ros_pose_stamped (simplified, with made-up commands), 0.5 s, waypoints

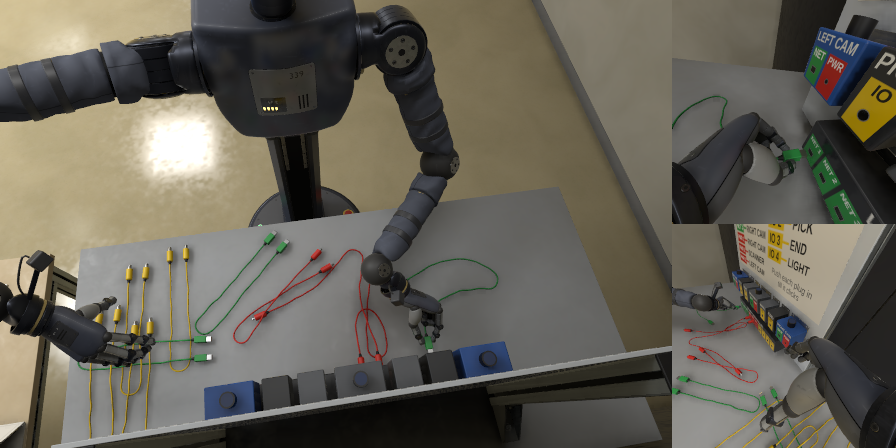R 493 -350 296, -28 37 -88, 79 61 0, 96, tips 15 -12 123, 21 106 124, 4 106 125, -13 107 122, -28 104 102. L 577 257 56, 75 1 -67, 3 -100 1, 5, tips 16 -33 124, 16 -60 125, 6 -45 63, -10 -43 56, -22 -41 51. Base. Camera 709 6 1108, -40 7 -91, 15 99 1
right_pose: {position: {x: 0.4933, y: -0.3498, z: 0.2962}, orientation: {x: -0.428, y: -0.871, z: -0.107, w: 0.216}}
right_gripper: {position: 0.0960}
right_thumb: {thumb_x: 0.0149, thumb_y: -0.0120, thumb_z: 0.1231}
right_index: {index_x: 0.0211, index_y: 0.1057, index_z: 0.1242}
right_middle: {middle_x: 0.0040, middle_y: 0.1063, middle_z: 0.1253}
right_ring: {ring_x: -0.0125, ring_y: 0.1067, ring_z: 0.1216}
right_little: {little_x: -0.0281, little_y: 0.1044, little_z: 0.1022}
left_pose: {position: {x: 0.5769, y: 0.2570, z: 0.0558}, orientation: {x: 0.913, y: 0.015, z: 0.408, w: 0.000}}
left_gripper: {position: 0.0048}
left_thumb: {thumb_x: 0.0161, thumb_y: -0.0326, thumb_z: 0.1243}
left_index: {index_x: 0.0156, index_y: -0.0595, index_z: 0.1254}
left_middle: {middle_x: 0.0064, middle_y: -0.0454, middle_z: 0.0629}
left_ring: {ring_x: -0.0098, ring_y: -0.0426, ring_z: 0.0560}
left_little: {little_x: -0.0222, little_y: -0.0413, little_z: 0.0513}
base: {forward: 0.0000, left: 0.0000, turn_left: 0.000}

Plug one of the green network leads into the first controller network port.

right_pose: {position: {x: 0.4933, y: -0.3500, z: 0.2960}, orientation: {x: -0.428, y: -0.871, z: -0.107, w: 0.216}}
left_pose: {position: {x: 0.5807, y: 0.2583, z: 0.0561}, orientation: {x: 0.915, y: 0.011, z: 0.403, w: 0.002}}
left_gripper: {position: 0.0000}
left_thumb: {thumb_x: 0.0165, thumb_y: -0.0390, thumb_z: 0.1228}
left_index: {index_x: 0.0166, index_y: -0.0526, index_z: 0.1234}
left_middle: {middle_x: 0.0063, middle_y: -0.0449, middle_z: 0.0633}
left_ring: {ring_x: -0.0101, ring_y: -0.0430, ring_z: 0.0564}
left_little: {little_x: -0.0219, little_y: -0.0412, little_z: 0.0515}
base: {forward: 0.0001, left: 0.0000, turn_left: 0.000}
